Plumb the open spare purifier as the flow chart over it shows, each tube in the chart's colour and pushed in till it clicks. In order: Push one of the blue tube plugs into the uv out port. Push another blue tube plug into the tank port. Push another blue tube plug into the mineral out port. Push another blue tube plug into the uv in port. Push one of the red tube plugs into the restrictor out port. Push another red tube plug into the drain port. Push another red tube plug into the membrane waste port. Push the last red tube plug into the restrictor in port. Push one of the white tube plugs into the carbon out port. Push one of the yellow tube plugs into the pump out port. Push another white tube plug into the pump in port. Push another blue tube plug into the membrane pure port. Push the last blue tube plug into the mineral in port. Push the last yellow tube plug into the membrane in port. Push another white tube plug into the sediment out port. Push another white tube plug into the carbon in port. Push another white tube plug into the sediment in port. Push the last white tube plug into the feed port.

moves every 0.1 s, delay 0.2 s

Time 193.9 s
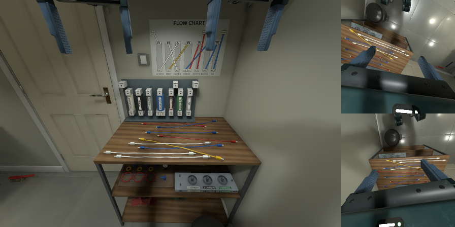C527 R534499319501600500401501484110e579479271 L462499316501600500401501484110e436476254 E491527

hold
B501502502
B505506505
B509512511
B514519517
B517524521
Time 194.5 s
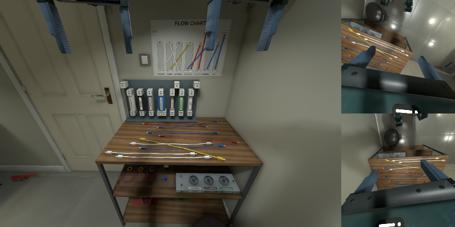C526 R534499319500600500401500484110e579479271 L462498316500600500401500484110e436476254 E491527

B520529525
B523533529
B525535531
B526536532
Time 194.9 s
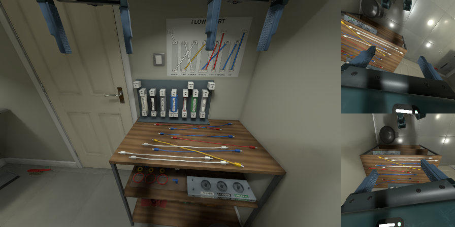C527 R534499319500600500401500484110e579479271 L462498316500600500401500484110e436476254 E491527

B525536532
B525536531
B523533529
B521530527
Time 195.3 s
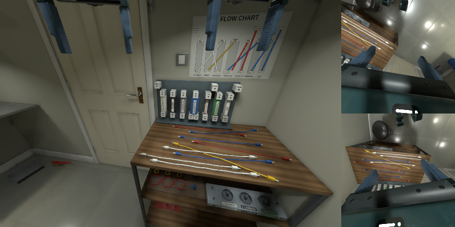C527 R534499319501600500401501484110e579479271 L462499316501600500401501484110e436476254 E491527

B518525523
B515520518
B511515514
B506509508
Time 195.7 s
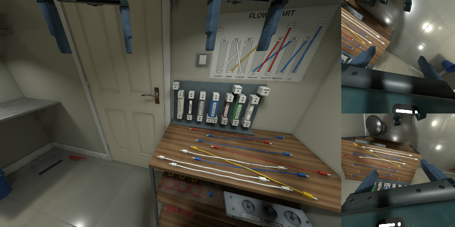C527 R534499319501600500401501484110e581479270 L462499316501600500401501484110e438476253 E491527

B504503505
B510497510
B524492524
B538488538
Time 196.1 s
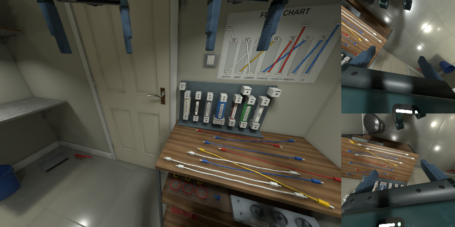C526 R534499319501600500401501484110e579479272 L462498316501600500401501484110e436476254 E491526

B550485549
B555484554
B555484555
B549486550
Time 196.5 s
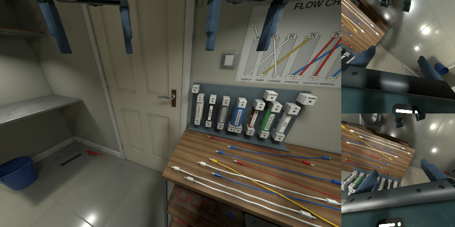C527 R534499319501600500401501484110e579479271 L462499316501600500401501484110e436476253 E491527

B540488541
B526492527
B512497512
hold
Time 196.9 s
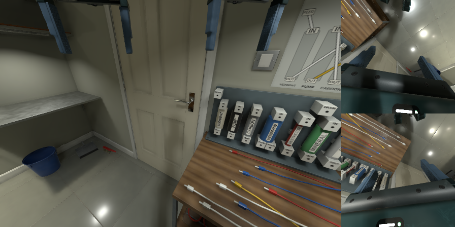C527 R534499319501600499401501484110e579479270 L462499316501600500401501484110e436475253 E491527

hold
hold
hold
hold
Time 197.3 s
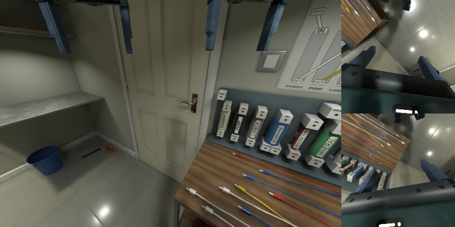C526 R534499319501600500401501484110e579479271 L462498316501600500401501484110e436476254 E491527

hold
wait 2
R501501502500502501500
R503501504500504503500
R505502506500507505500e511507506
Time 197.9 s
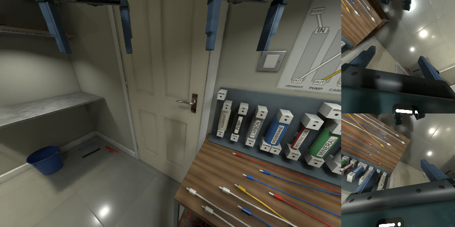C527 R534499319501600500401501484110e579479271 L462499316501600500401501484110e436476254 E491527

R507503509500510506500e515510509
R509504511500512508500e517512509
R511505513500514509500e520514508
R513505514499517511500e523517509
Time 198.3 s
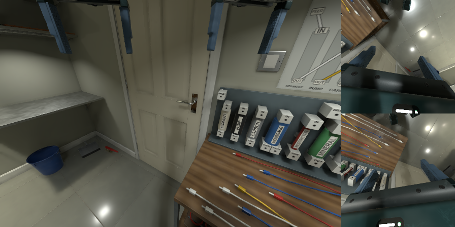C527 R536500323493600500400493496110e585483274 L462499316501600500401501484110e436476254 E491527

R516506517498520513500e525520509
R520507518497523514500e527524509
R523508520496526515500e529527508
R526509520495528517500e531530506
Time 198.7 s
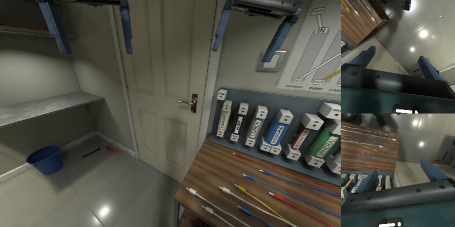C527 R541502328479598502404479518110e592488277 L462499316501600500401501484110e436476254 E491527

R530510521493531519500e532534503
R536511521491534520500e533537500
R542512521490536521500e532539497
R547514519488538522500e532542491
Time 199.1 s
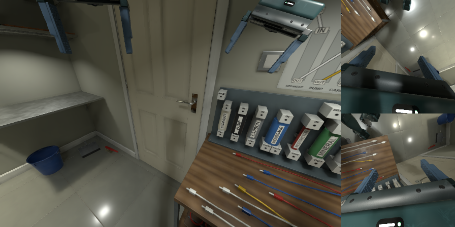C527 R554506338454588510433459562110e609505279 L462498316501600500401501484110e436475254 E491527

R552516517486540524500e530544486
R558517515485541525500e528545481
R565519511484542527500e526545475
R571521505483544528500e523544470
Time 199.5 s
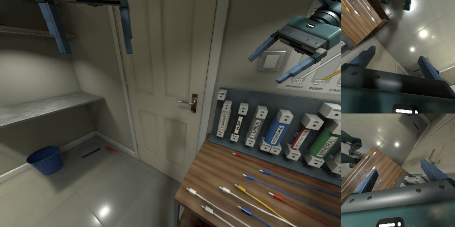C527 R572512345439575524485459590110e619519276 L462499316501600500401501484110e436476253 E491527

R576523498482544529500
R579524491483544530500
R582525483484545530500
R585528474484546529500e508533452
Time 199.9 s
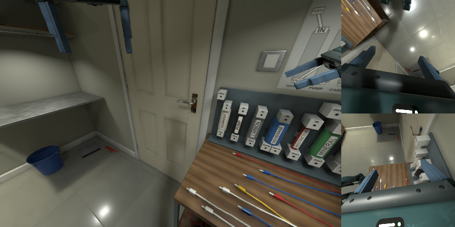C527 R606522347436555553562496578110e631542259 L462498316501600500401501484110e436476254 E491527

R584532466485545526500e503526449
R585539457485547522500
R584546450484548517500
R581552443483548511500
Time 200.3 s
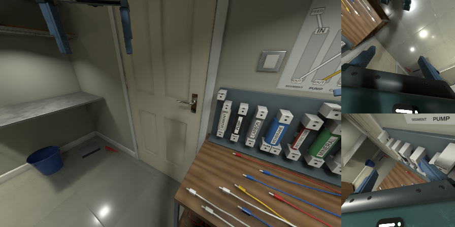C527 R643535335461549578589541519110e632555238 L462499316501600500401501484110e436476254 E491527

R572553440482545504500e489510455
R560548440482539498500e489506463
R550540442484533494500e489503468
R542532445485528491500e489501472
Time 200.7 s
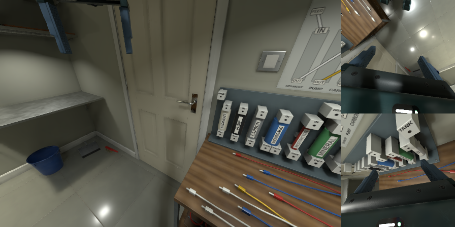C527 R673554314504563577575549456110e629559222 L462499316501600500401501484110e436476254 E491527

R535525446486525490500e489499474
R529518450488522490500e490499478
R524513454489519490500e490498480
R520508458491516490500e491498483
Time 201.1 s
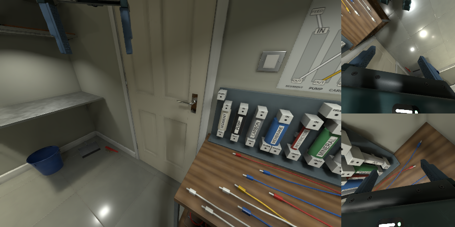C527 R692568289542575552551528419110e624559209 L462499316501600500401501484110e436476254 E491527

R516504463492513491500e492498486
R513502468493511492500
R510500474495509493500
R507499480496507494500
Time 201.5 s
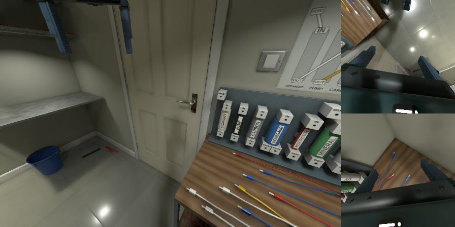C527 R702572269564572526530508405110e620558201 L462499316501600500401501484110e436476254 E491527

R504499485497505496500
R503500491498503497500
R501500496
hold
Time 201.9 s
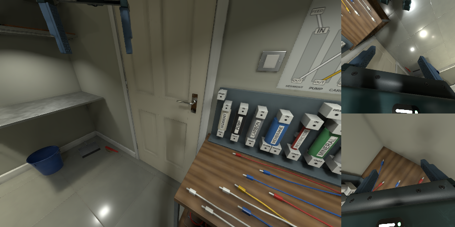C527 R704572262572568517522501403110e618558198 L462499316501600500401501484110e436476254 E491527

hold
R500500500
hold
R500500500500500500460 L497504498
R500500500500500500460 L490511494e481500493
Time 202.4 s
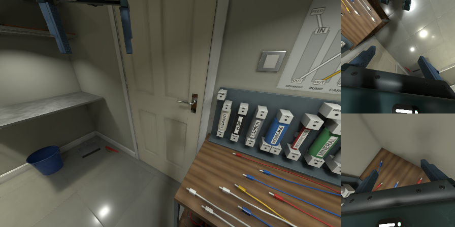C527 R705572261573567516521500402110e618558198 L462499316501600500401501484110e436476254 E491527

R500500500500500500460 L482518490e467501490
R500499500500500500460 L477523487e458504488
R500499500500500500460 L473528485e451509489
R500500500500500500460 L470532483e446516491
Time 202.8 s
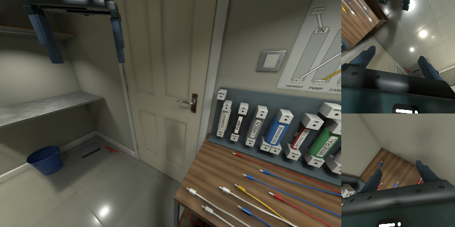C527 R705572261573567516521500402079e618558198 L456506312500600500401500484110e424476249 E491527

R499500500500500500460 L467534482e444524493
L467534481e445530495
R500500500 L467534481e449534495
L467535482
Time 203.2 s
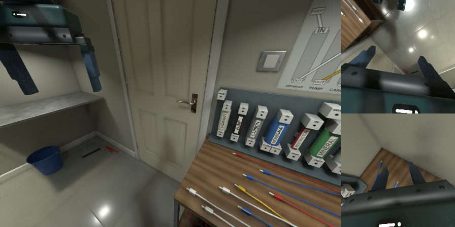C527 R705572261573567516521500402043e618558198 L442520305500600500401501483110e400485246 E491527

L467534482
L467534481e464535484
L467534481
L466535482
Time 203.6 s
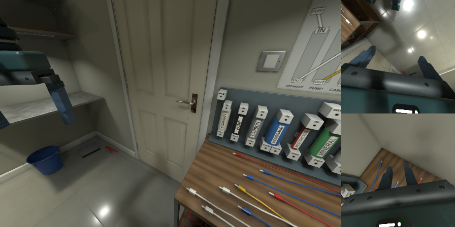C527 R705572261573567516521500402030e618558198 L427535297500600500401500483110e382500240 E491527

L467534482
L467534481e476543479
L467534481e479546478
L467534482
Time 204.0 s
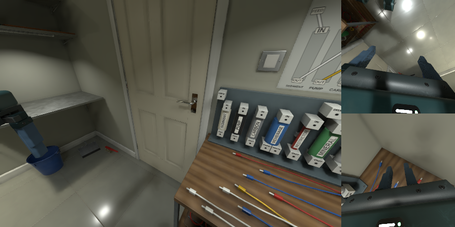C527 R705572261573567516521500402030e618558198 L415548290500600500401500483110e373512233 E491527

L470531484500501500500
L473529485
L478523487
L483517490
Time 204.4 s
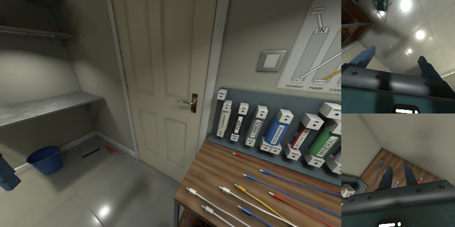C527 R705572261573567516521500402030e618558198 L401562283501600500401501484110e366532223 E491527

L489511494
L495505498
hold
hold
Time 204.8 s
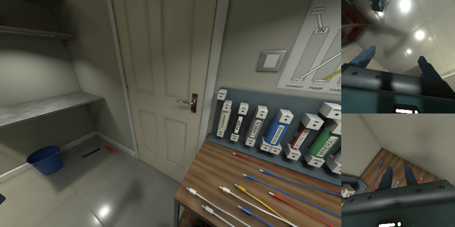C527 R705572261573567516521500402030e618558198 L395569279501600500401501484110e365543216 E491527

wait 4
R500500499
hold
hold
hold
